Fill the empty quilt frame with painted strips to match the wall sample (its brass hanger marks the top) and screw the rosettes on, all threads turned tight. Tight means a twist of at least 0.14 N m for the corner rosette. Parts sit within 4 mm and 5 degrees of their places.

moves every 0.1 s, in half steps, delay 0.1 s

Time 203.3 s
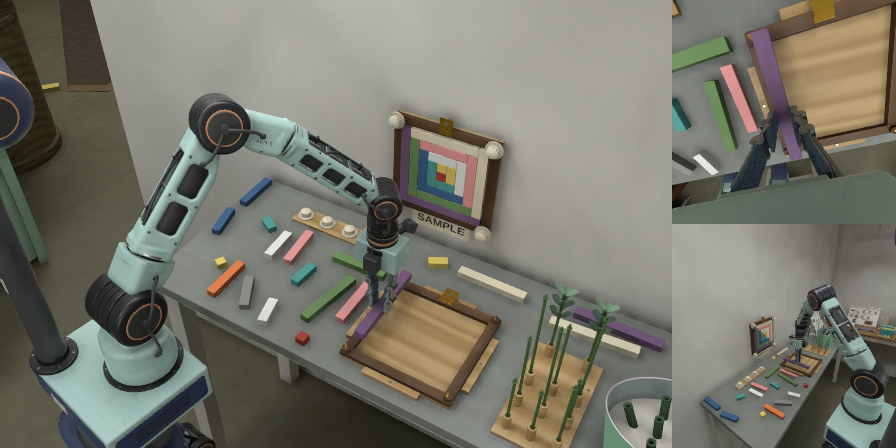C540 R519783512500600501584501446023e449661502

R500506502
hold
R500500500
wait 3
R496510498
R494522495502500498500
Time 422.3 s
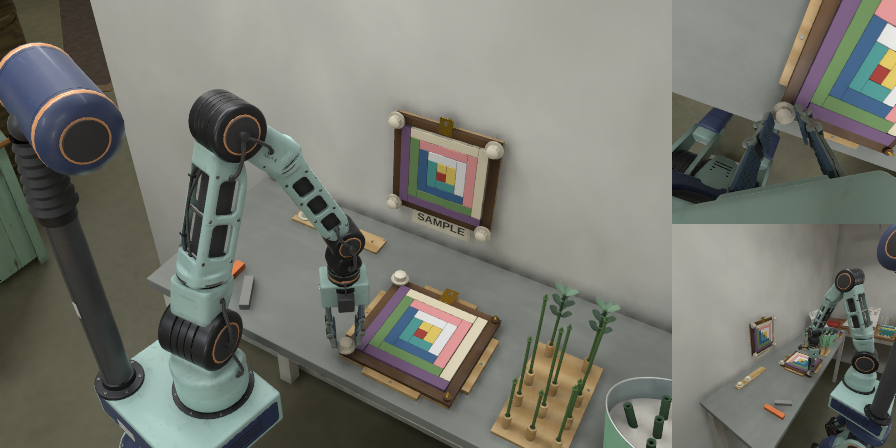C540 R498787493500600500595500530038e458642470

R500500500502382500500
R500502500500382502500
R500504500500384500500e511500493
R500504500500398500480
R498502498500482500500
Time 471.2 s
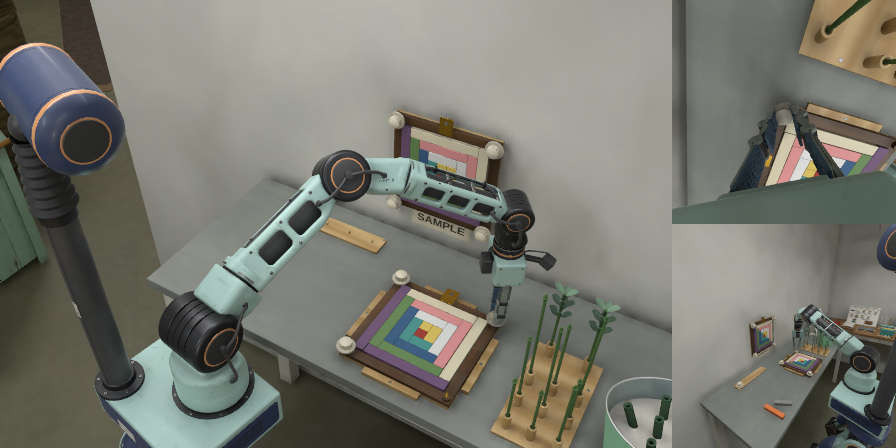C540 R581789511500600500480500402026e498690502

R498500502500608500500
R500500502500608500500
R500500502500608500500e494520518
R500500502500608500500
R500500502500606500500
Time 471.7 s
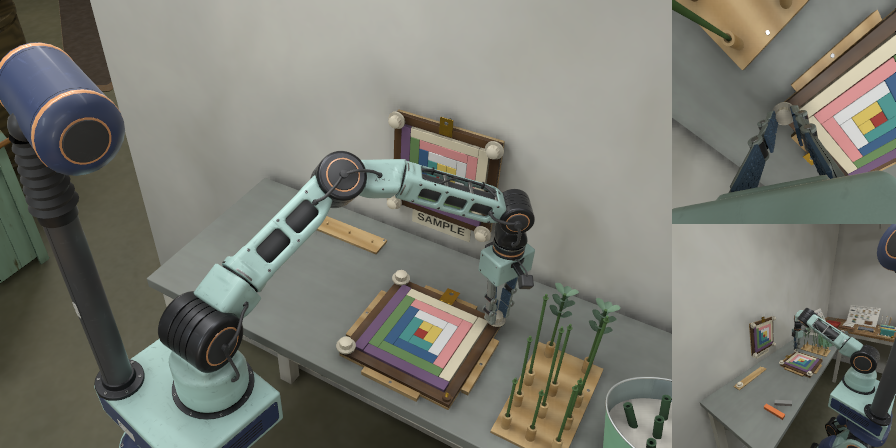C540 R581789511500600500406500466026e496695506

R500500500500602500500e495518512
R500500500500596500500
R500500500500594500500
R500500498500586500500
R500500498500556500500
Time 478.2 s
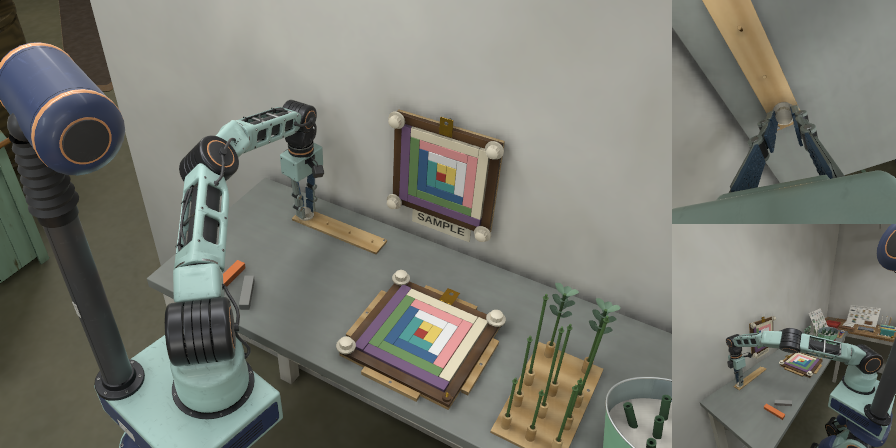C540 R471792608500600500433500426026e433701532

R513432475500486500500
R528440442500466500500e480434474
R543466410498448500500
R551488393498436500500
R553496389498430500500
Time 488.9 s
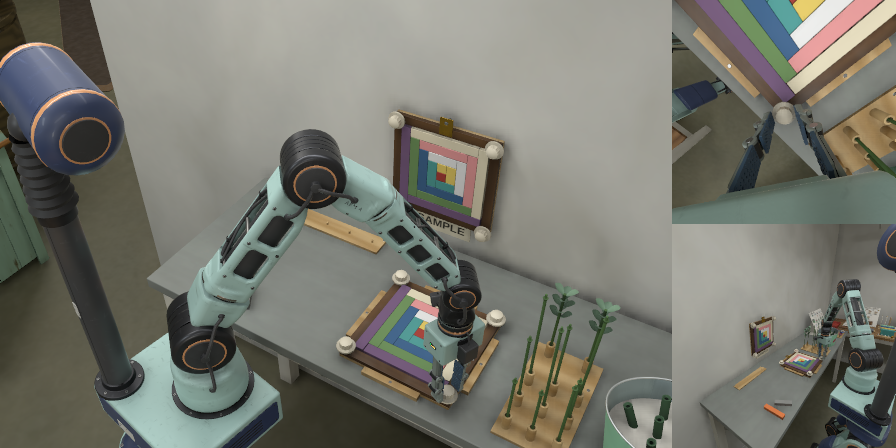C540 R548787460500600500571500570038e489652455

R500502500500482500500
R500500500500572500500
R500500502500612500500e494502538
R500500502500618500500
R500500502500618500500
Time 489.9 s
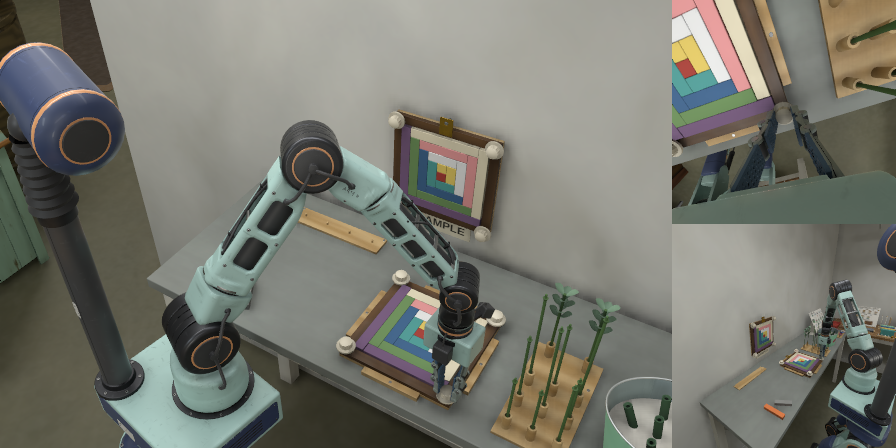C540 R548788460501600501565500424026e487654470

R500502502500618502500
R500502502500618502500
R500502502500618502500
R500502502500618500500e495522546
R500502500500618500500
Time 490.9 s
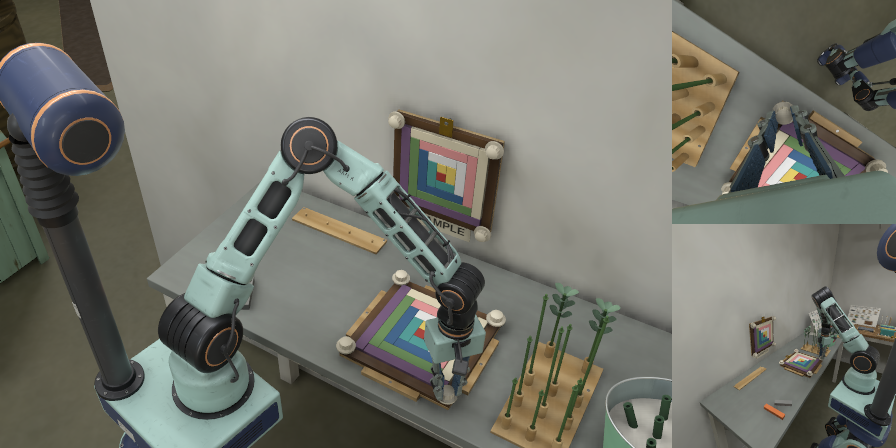C540 R549788460500600501400500496026e486666493

R500502500500620502500
R500502500500620502500
R500502500500620502500e498542542
R500502500500610502500
R500502500500568502500
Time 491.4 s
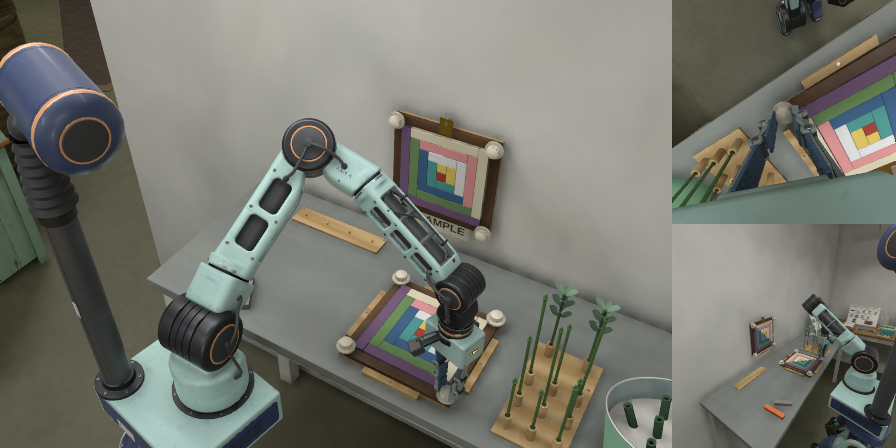C540 R549788460500600501452499588026e485676503

hold
hold
R500502500500500500500
R500502500500492500512
R500502500500450500500
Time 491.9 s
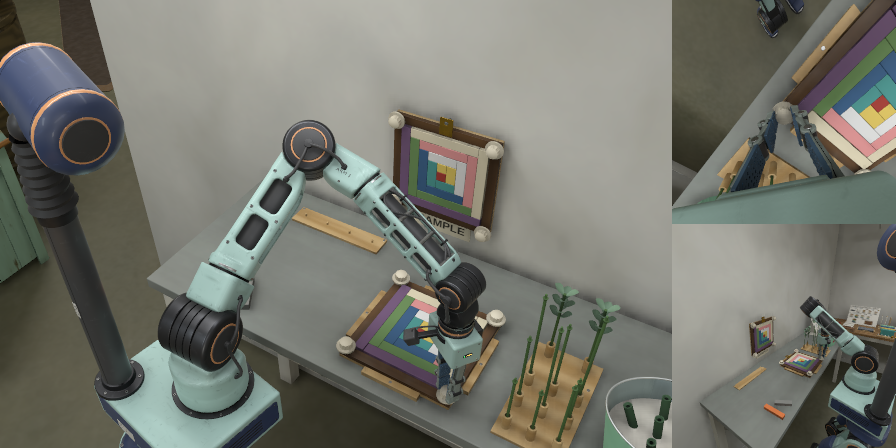C540 R549788460500600501459500591026e485676504

R500500500500406500500
R500496500500384500500e501466466
R500496500500382500500
R500498500502382500500
R500496498502382500500e502468460
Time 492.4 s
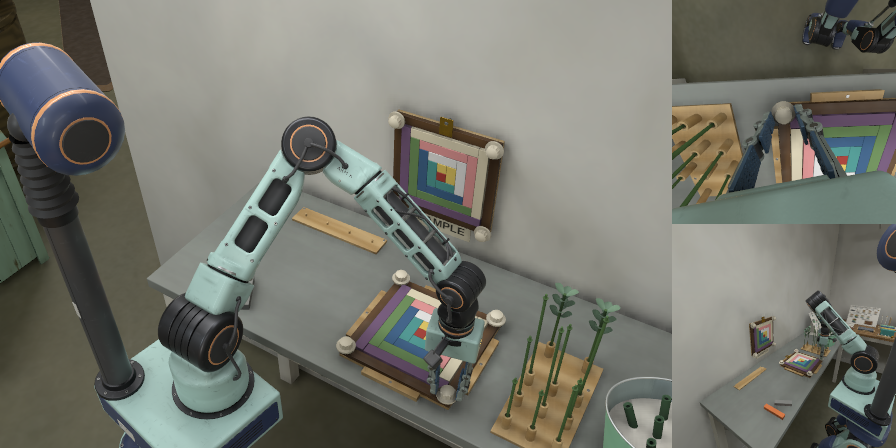C540 R549788460499600501401499513038e485667494

R500498500500382498500
R500500502500382498500
R500500500500380500500
R500498498500382500500e506476460
R500498500502382500500
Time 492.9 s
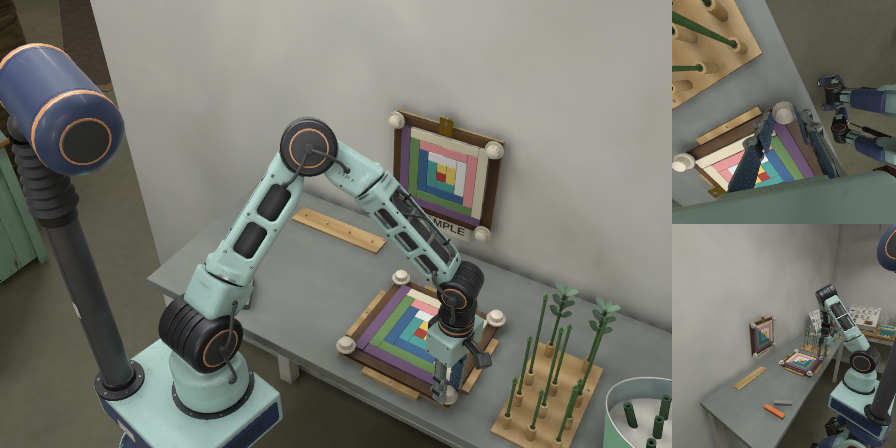C540 R549787460500600500446500416038e486660483

R498500500502382500500
R500500500500382498500
R500500500500382498500
R500500500500382500500e504490464
R500500500500382500500
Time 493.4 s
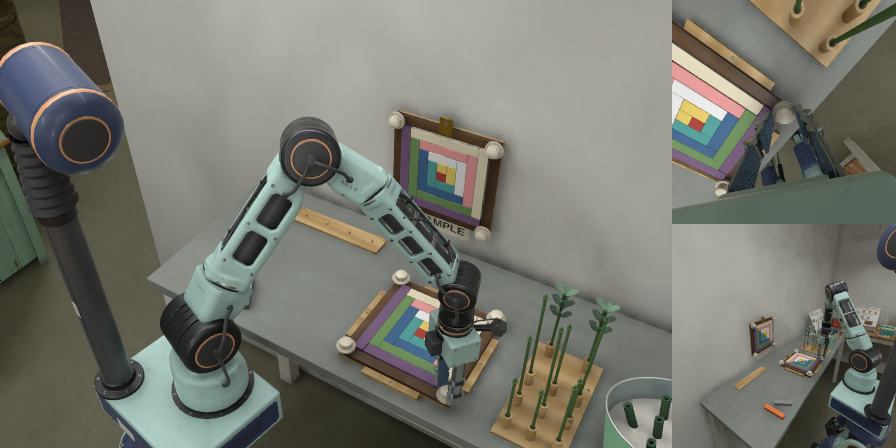C540 R548787460500600501552501415038e487655471

R500498502500384500500
R498498500500382500500
R500500500500382500500
R500502500500382500500
R500502500502382498500e505496468
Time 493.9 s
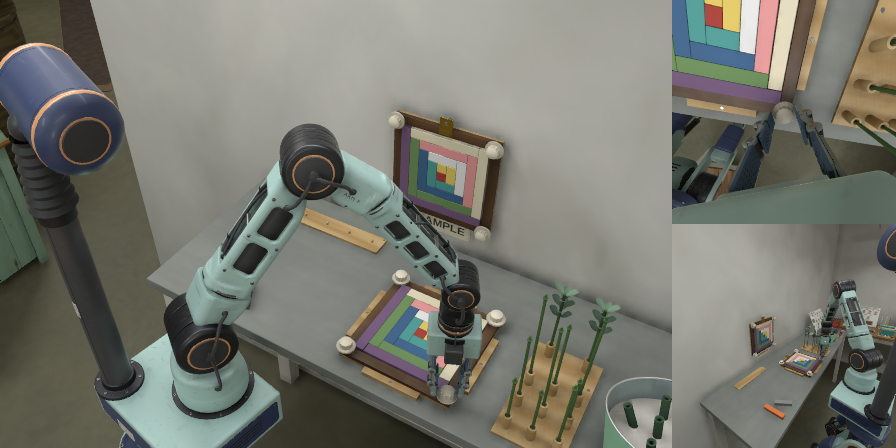C540 R548787460499600500600500510038e488653461

R500502500502382498500
R500502500500382500500
R500502500500398500480
R500502500500482500500
R500502500500570500500
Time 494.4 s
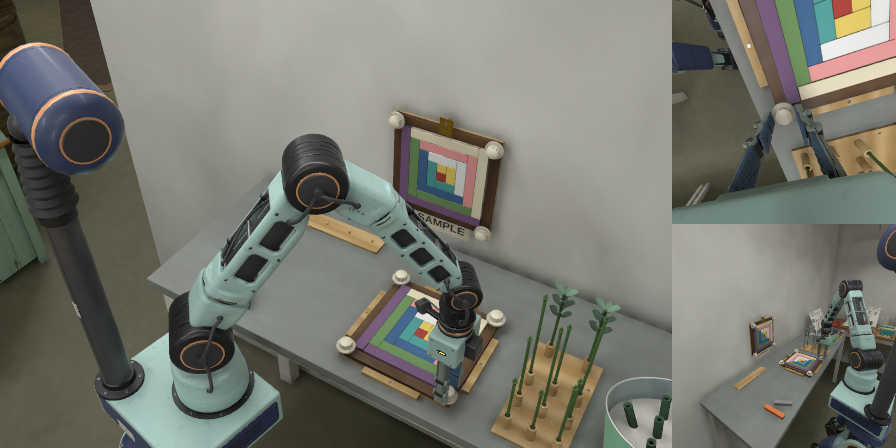C540 R548788460500600501562500578032e489652454

R500502502500610500500
R500502500500620500500
R500502500500622500500e494506542
R500502500500618502500
R500502500500618502500
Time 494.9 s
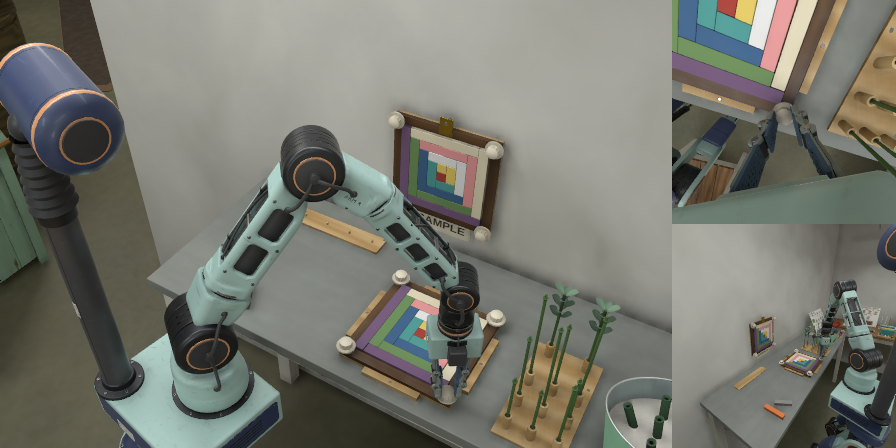C540 R548788460500600501598500481026e488653464

R498502500500618502500
R498502500500618502500
R498502500500616502500e498514544
R498502500500618502500
R498502500500618502500
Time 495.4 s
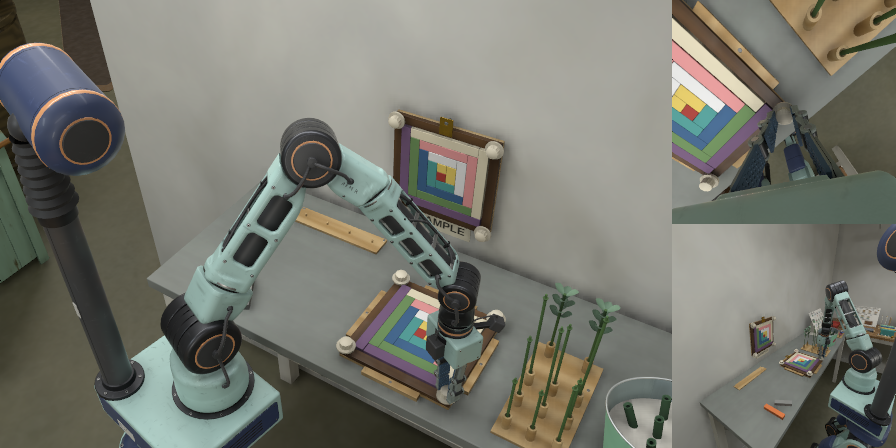C540 R549788460501600500525500403026e487656475

R498502500500618502500
R498502500502618502500
R498502500502618502500e499526546
R498502502500618502500
R500502502500618502500
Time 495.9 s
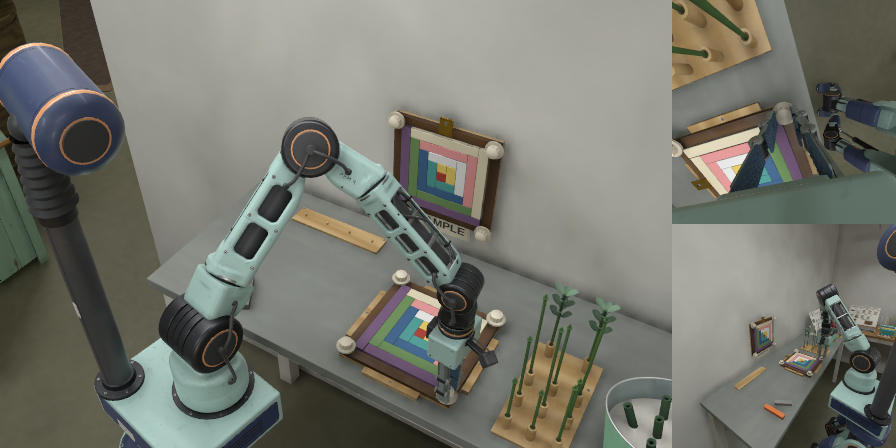C540 R549788460500600501424500435026e486662487

R500502502500618502500
R500502502500618502500
R500502502498618502500
R500502502498618502500e497540546
R500502502500618502500
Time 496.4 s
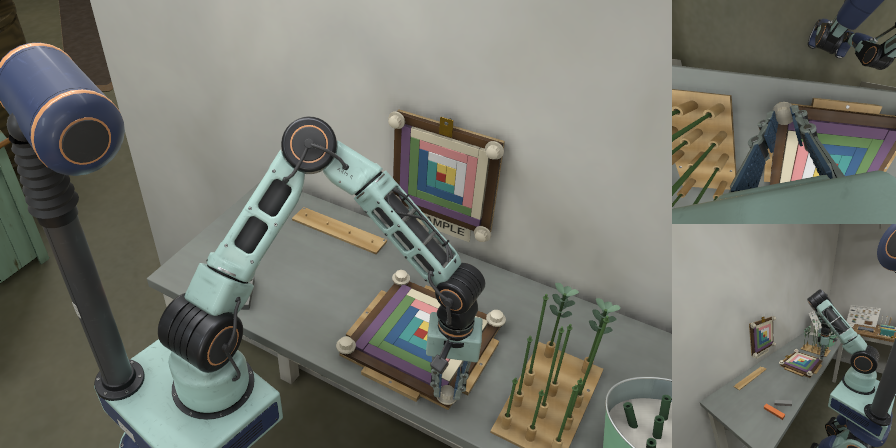C540 R549788460500600501409500541026e485670498

R500502500500618502500
R502502500500610502500e501540534
R502502500500570502500
hold
hold
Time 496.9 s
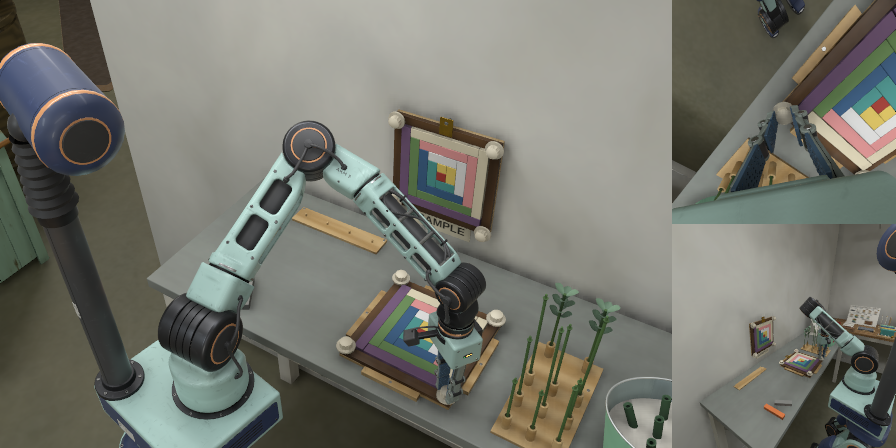C540 R549788460500600501461499592026e485677505

hold
R500502500500450500512
R500502500500400500500
R500500500502382500500e504464464
R500496500502380500500
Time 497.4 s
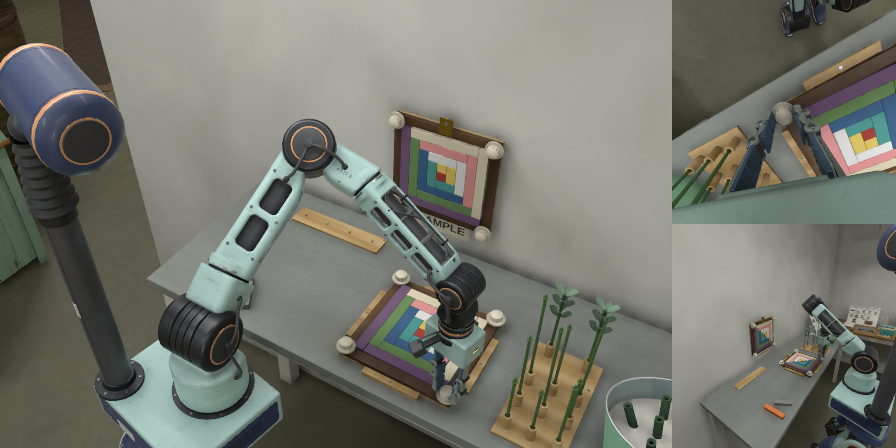C540 R549788460500600501417499556038e485672500

R500496500500380500500
R500498500500380498500
R500498500502382498500e504468460
R500498500502382500500
R500500500500382500500
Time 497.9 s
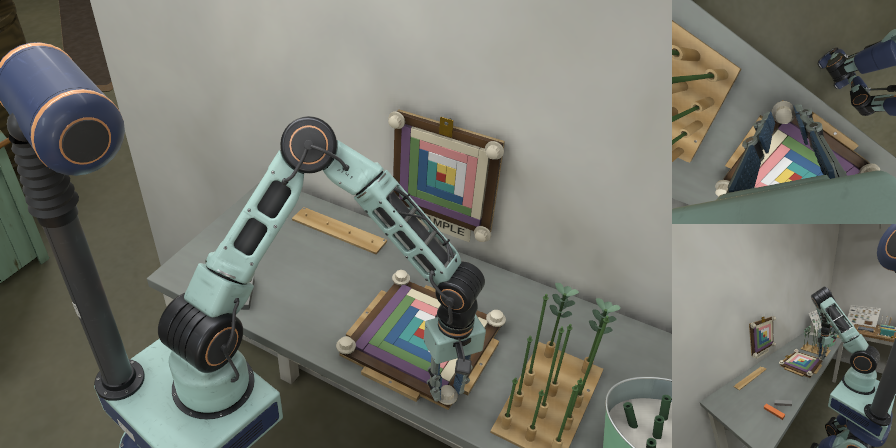C540 R548787460500600501414500448038e486663489

R500500500500382498500
R500500500500380498500
R500500500500382500500e504482460
R500498500500382500500
R500498500500384500500
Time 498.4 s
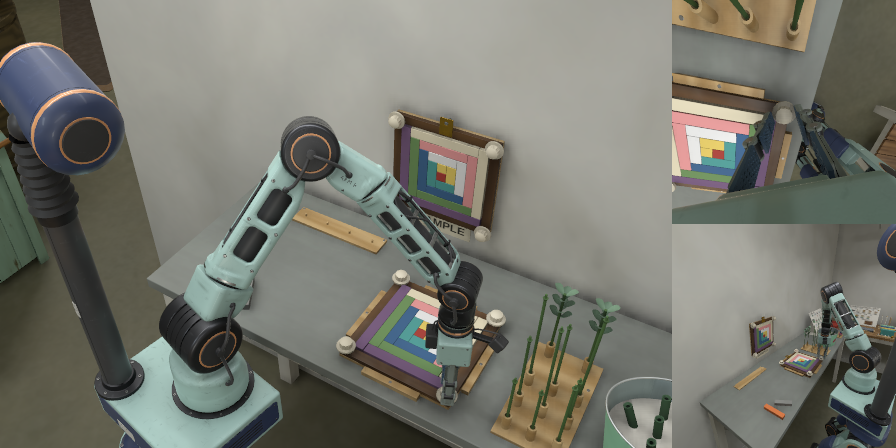C540 R548788460500600501510501400038e487657477

R500500500500382500500
R500500500500380500500e504490464
R500500500502382498500
R498500500502382500500
R500500500500384500500
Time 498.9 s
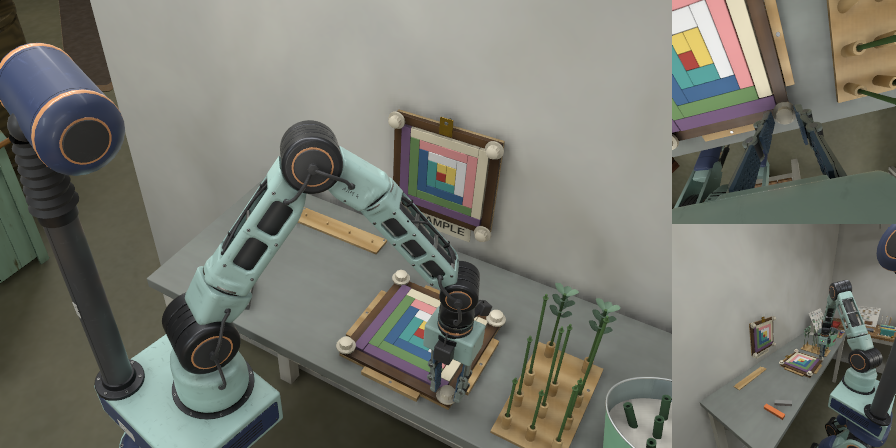C540 R548788460500600501594501466038e488654465

R500500500500384498500
R500500500500382498500
R500502500500380500500e505496470
R500504500500382500500
R500504500500400500480
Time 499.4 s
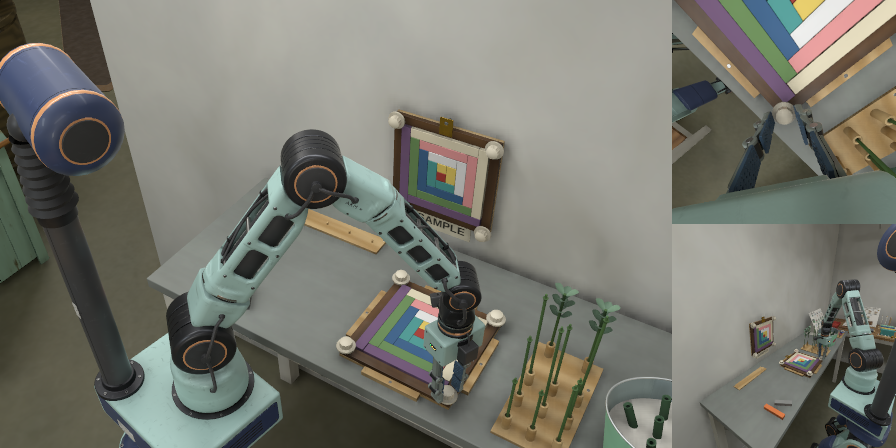C540 R548788461500600501571500570038e489652456

R500502498500482500500
R500500500500570500500
R500500502500612500500
R500500502500618500500
R500500502500620500500e494506544
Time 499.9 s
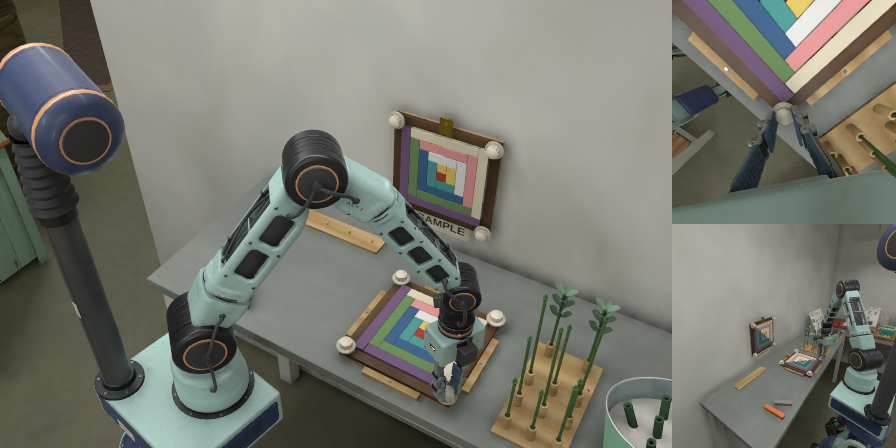C540 R548788460500600501597500526026e489653460

R500500502500620500500
R500500502500620502500
R500500502500618502500
R500500502500618500500
R500500502500618500500e496514544
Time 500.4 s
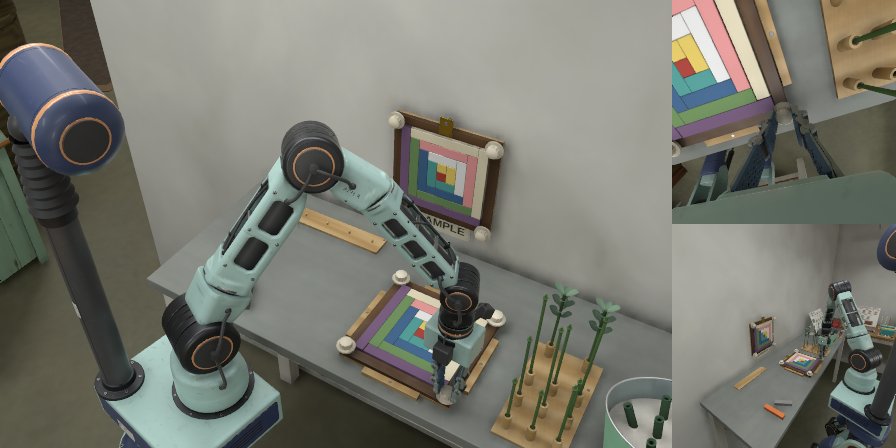C540 R548788460500600500565500424026e488655470

R500502502500618502500
R500502502500618502500
R500502500500620500500
R500502500500618500500
R500502500500618502500e497524546
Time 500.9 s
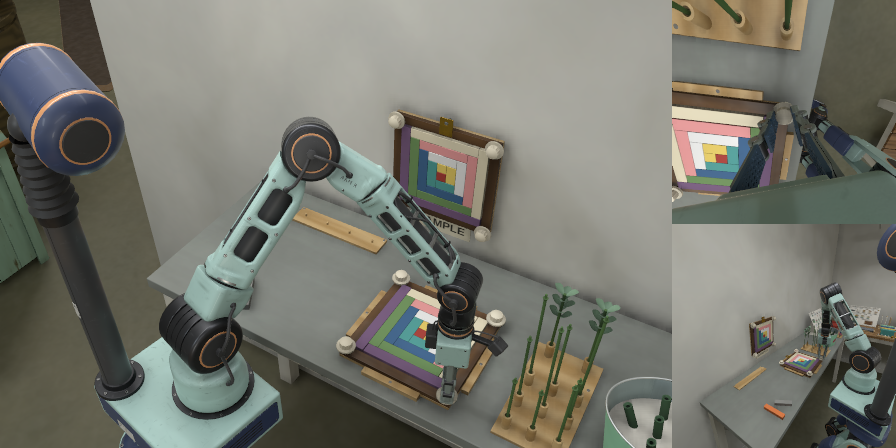C540 R549788460500600501459501409026e487660482

R500502502500616502500
R500502502500620500500
R500502502500618500500e495530546
R500502500500618502500
R500502500498618502500
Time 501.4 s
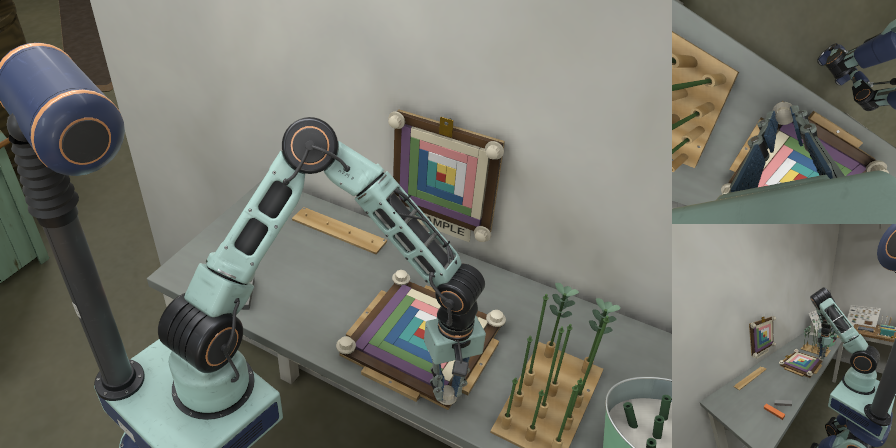C540 R549788460500600501400500497026e486667494

R500502500498618502500
R500502500500620502500
R500502500500620502500e500542538
R500502500500610502500
R500502500500568502500
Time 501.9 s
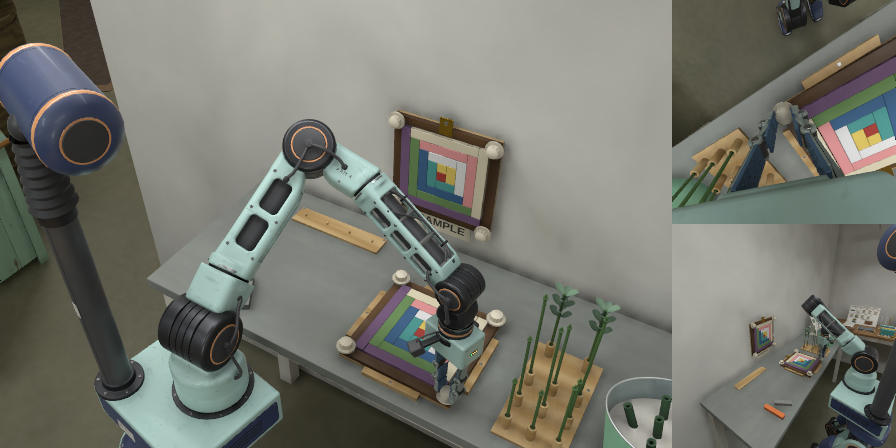C540 R549788460500600501452500588026e485677504

R500502500500524502500
hold
hold
R500500500500450500512
R500498500502400500500e501470474
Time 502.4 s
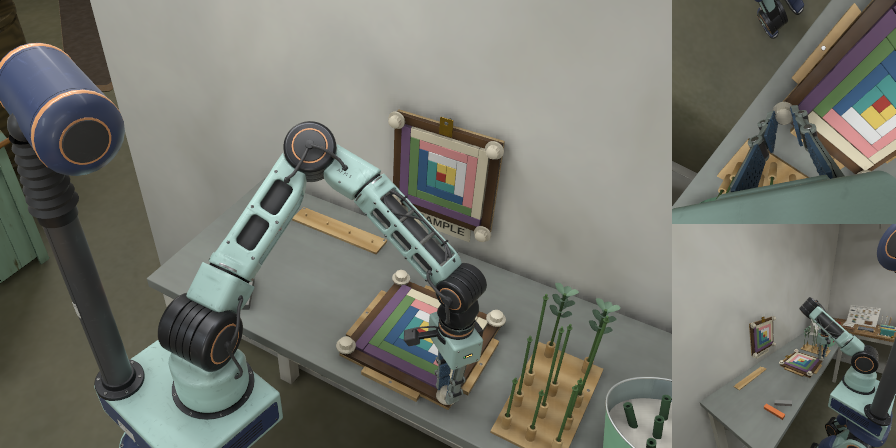C540 R549788460500600500448500586026e485676504

R500498500502382500500
R500496500500380498500
R500496500500380498500
R500496500502382500500e504468462
R500498500502382500500
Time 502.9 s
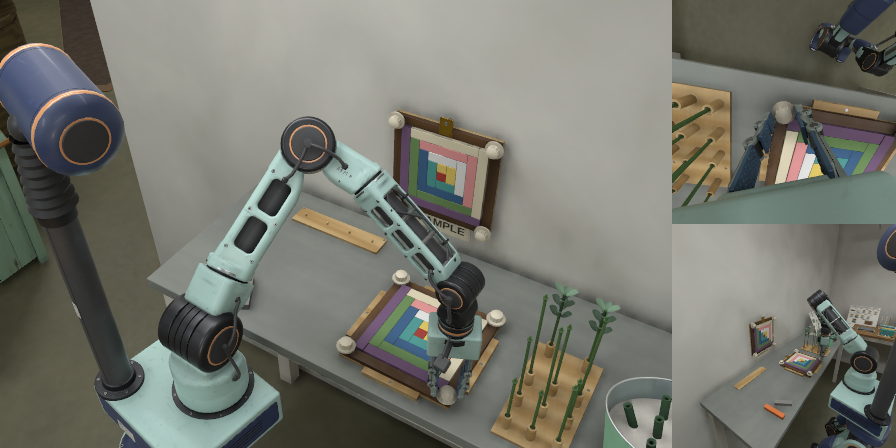C540 R549788460500600501400500490038e485666493

R500500500500382500500
R500500498500380498500
R500500500500382498500
R498498500500382500500e502478462
R500498500500382500500
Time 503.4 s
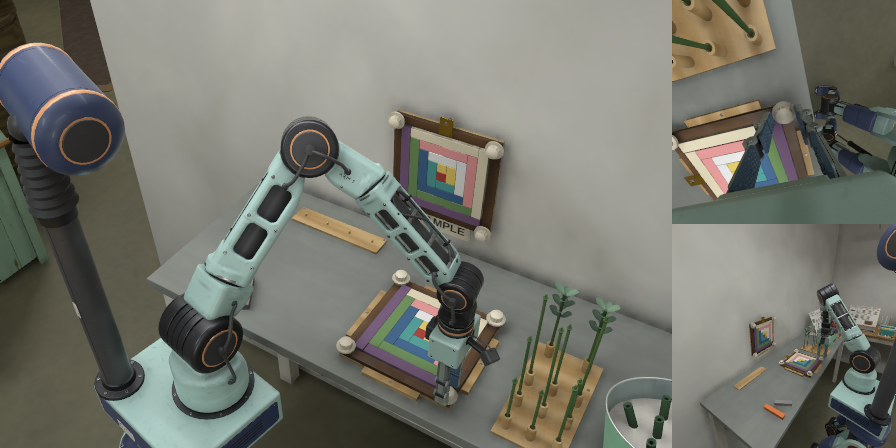C540 R548787460500600500465500406038e486659482

R500500500500382500500
R500500500502382500500
R500500500502380500500
R500500500500380498500e504488464
R500498500500382498500
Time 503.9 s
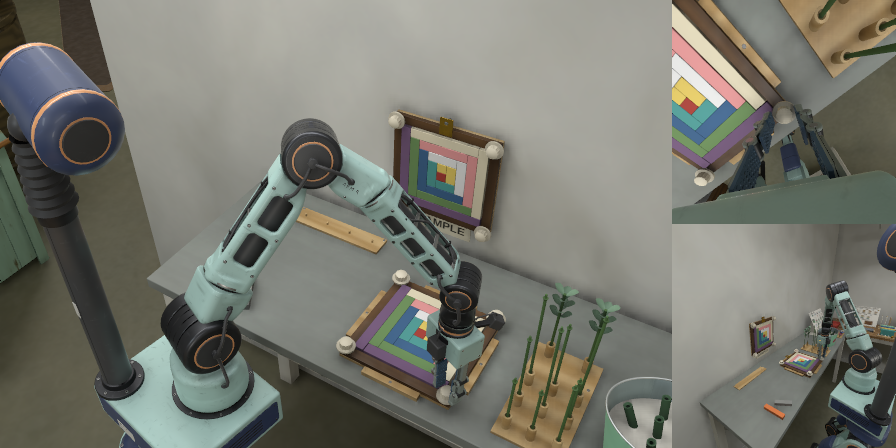C540 R548788460500600501570501428038e487655470

R498500500500382500500
R500500500500380500500
R500500500500382500500
R500500500500382500500
R500502500500382498500e505496468
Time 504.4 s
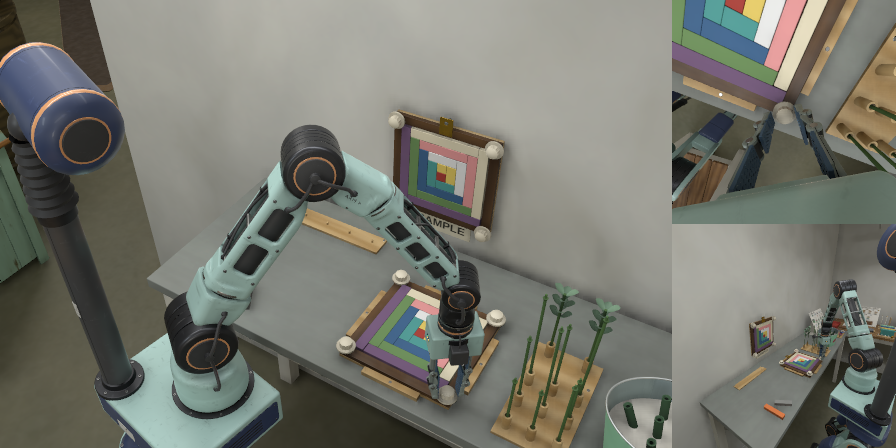C540 R548788460499600500595500532038e489653460

R500504500502382498500
R500504500500398500480
R500502498500482500500
R500500502500570500500
R500500502500610500500e494504538
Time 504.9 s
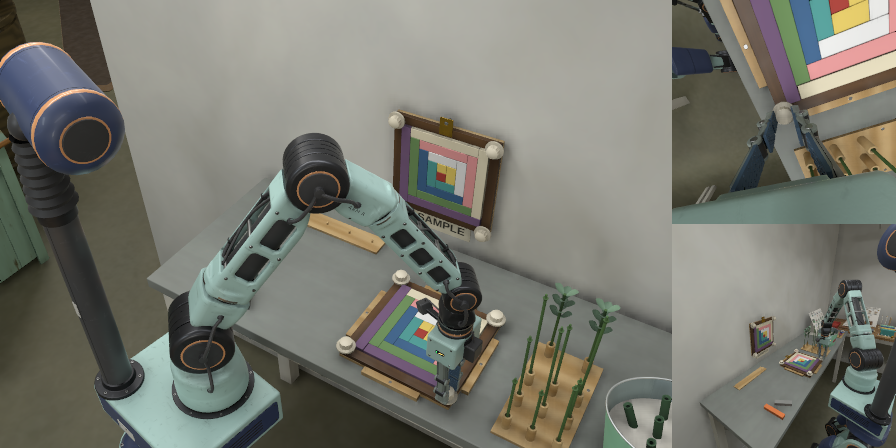C540 R548788460500600501575500566026e489652456

R500500502500618500500
R500500502500620502500
R500500502500620502500
R500500502500618500500
R500500502500618500500e494510544
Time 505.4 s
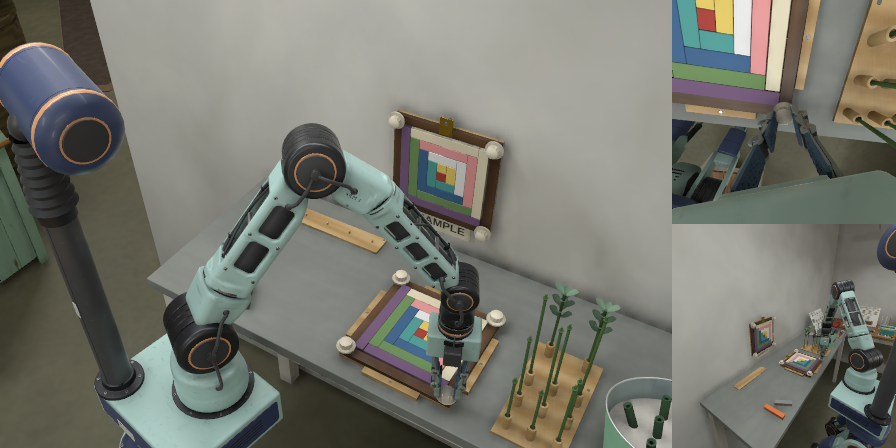C540 R548788460500600500592500461026e488654466

R500500502500618502500
R500500502500618502500
R500500502500618500500
R500500502500616500500e496516542
R500500500502616502500
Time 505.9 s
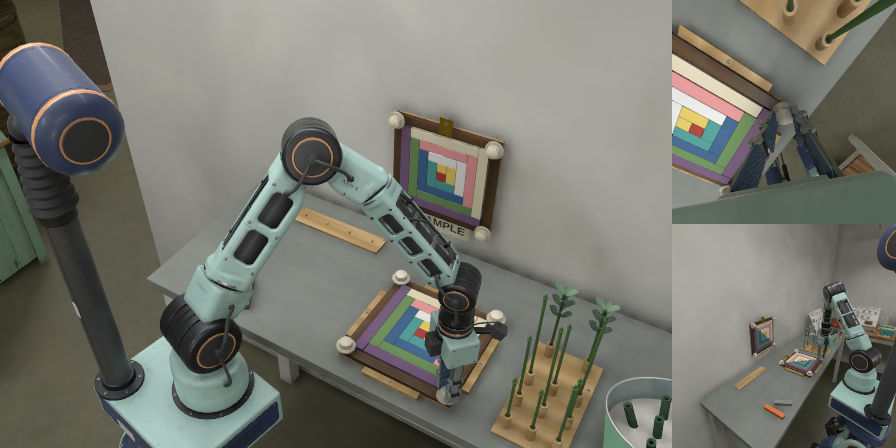C540 R549788460500600500505500400026e487658478

R500502500500618500500
R500502502500618500500e495524546
R500502502500618500500
R500502502500618502500
R500502500500618502500
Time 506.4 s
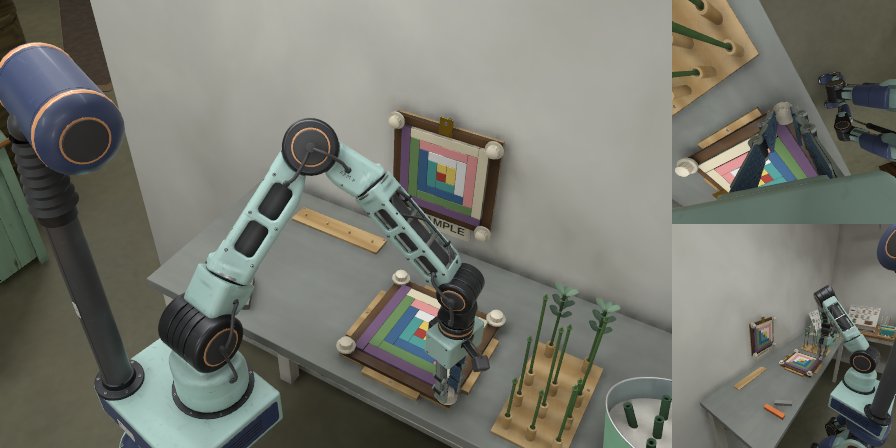C540 R549788460500600501412500452026e486664489

R500502500500618502500e495534546
R500502502498616502500
R500502502498608502500
R500502500500600502500
R500502498500594500500
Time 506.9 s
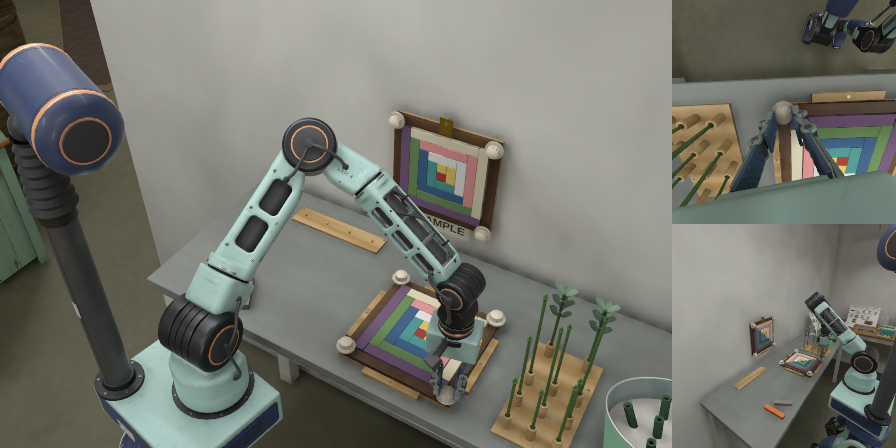C540 R549788461500600501413500550027e485672500

R500502498500588500500e499530528
R500500500500556500500
hold
R498500500500504500500
hold
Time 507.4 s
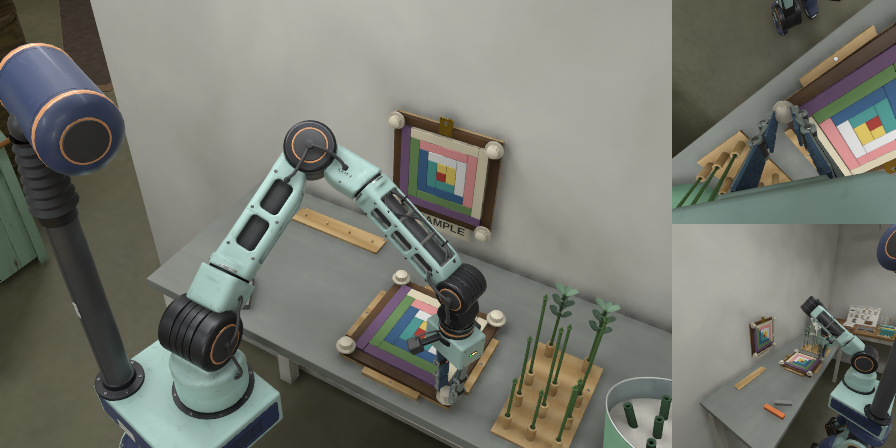C540 R549788460500600501441499581026e485676503

R498500500500494502512
R498500500500452500500
R498500500500406500500
R500498498500386500500e503468468
R500498498500380498500
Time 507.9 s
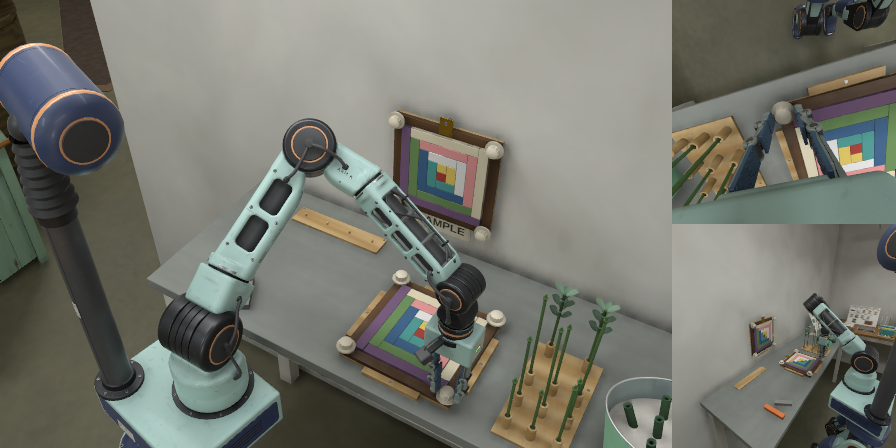C540 R549788460500600501407499536038e486671498

R500500500500380498500
R500502500500396500480
R502502500500464500500
R500500500500536500500e498514518
R500500502500570500500
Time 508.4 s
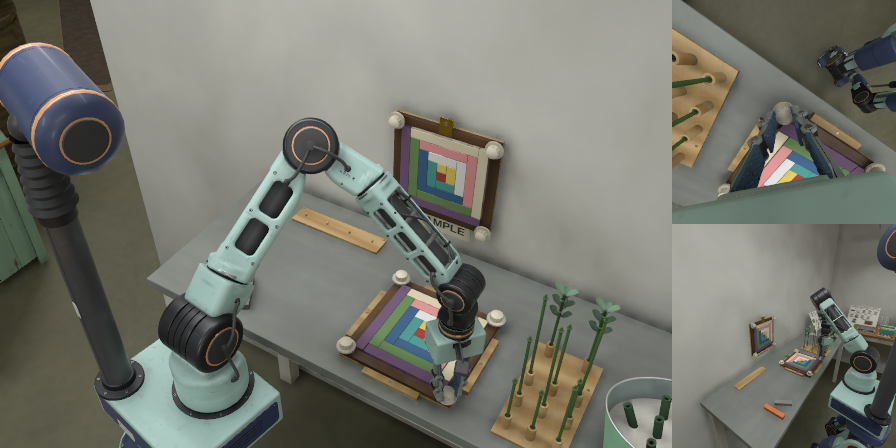C540 R549789460500600501402500483027e486667493

R500500500500578500500
R500500498500576502500
R500500498500570502500
R500500500500546500500
hold
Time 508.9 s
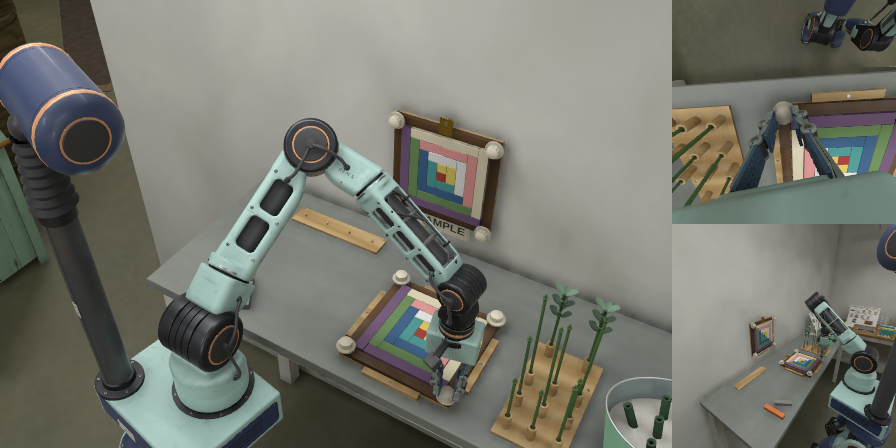C540 R549789460500600501409499542026e486671499

R500500500500506500500
hold
hold
R500500500500502500519
hold
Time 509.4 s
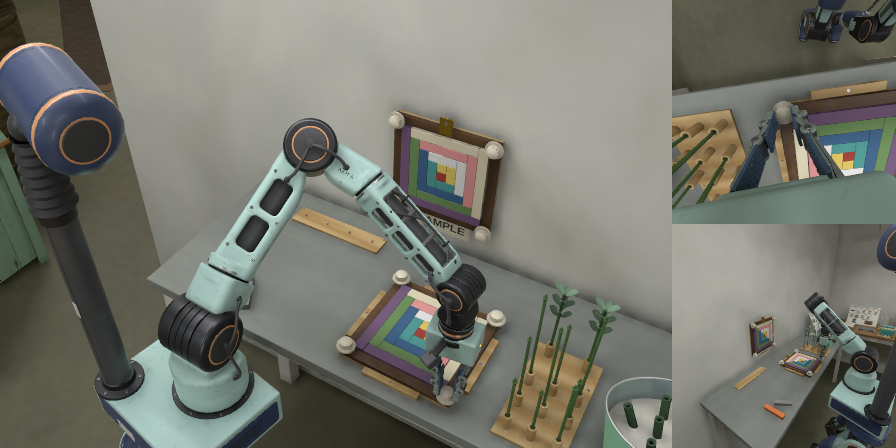C540 R549789460500600501410499544028e486671499

hold
hold
R500498500
R500484500
R500470500
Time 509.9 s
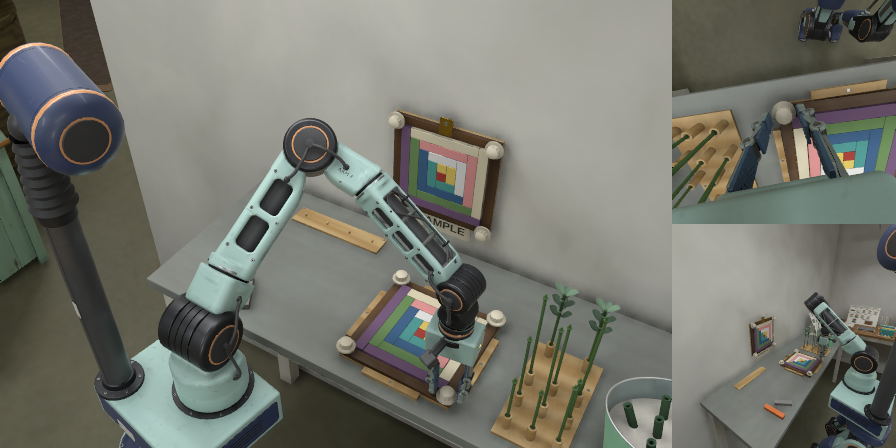C540 R549787460500600501410499544045e485671499

R500460500
R500456500500496500536e480484500
R500442500500474500500
R500430500500452500500
R500426500498438500500
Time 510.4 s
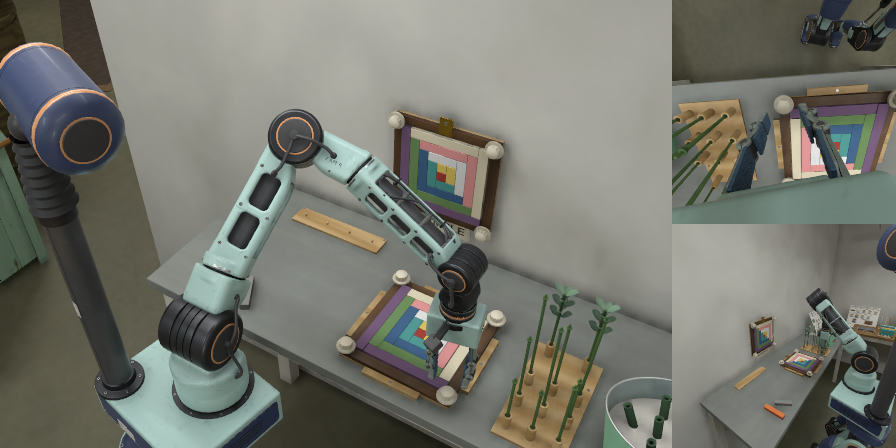C540 R549772460500600501404500527064e478663496

R500434498498432500500
R500440500500434502500
R500444500500442502500
R500456500500460500500
R500470500500476500500e489488491
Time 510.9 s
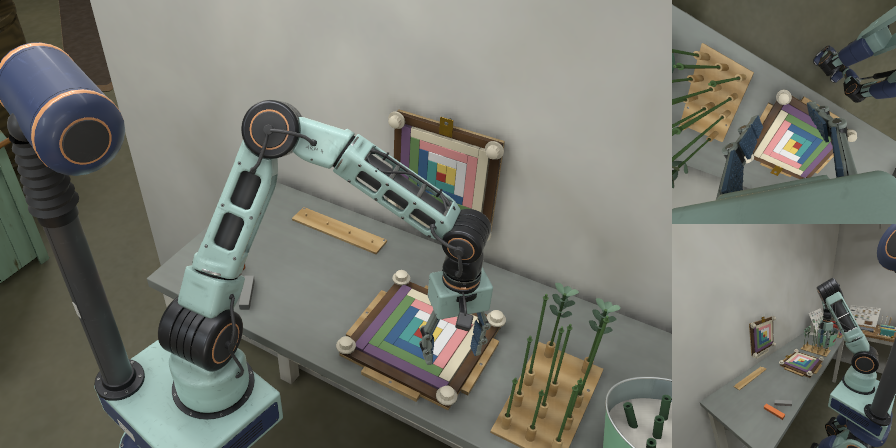C540 R549756460500600500404500472081e471653486

R500486500
R502496500
R500500500500500500500
hold
hold
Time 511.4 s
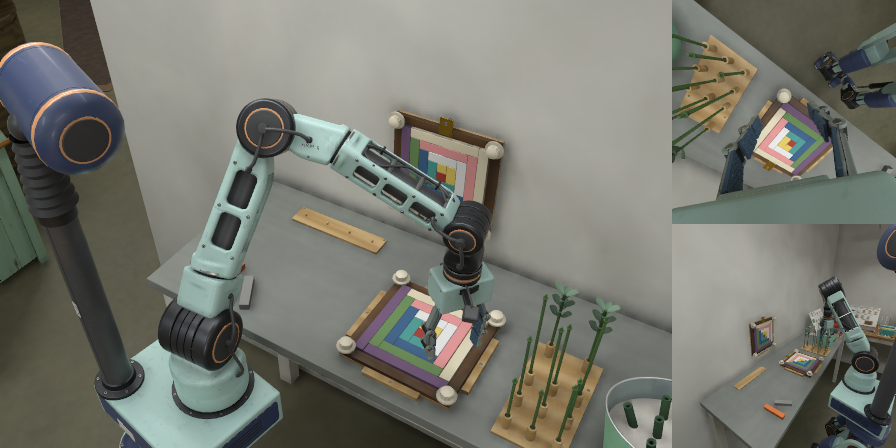C540 R548754460500600500405500468081e471652486

hold
hold
hold
hold
hold
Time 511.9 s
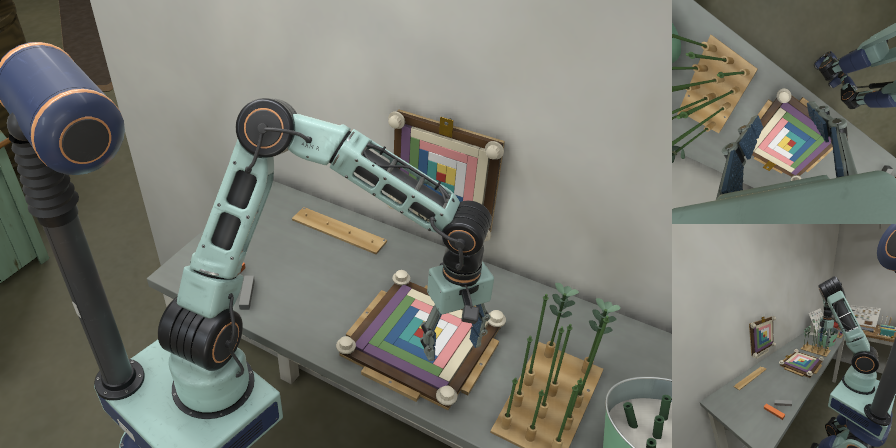C540 R549754460500600500405500468081e471652486

hold
hold
hold
hold
hold
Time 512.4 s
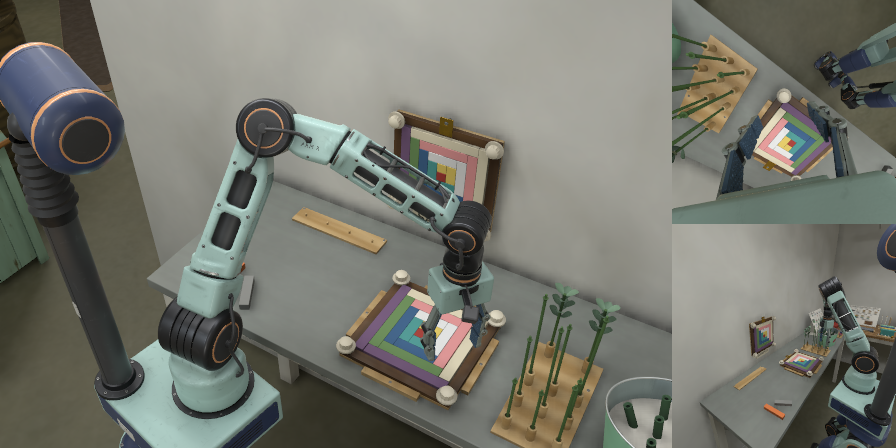C540 R549754460500600500405500468081e471652486

done
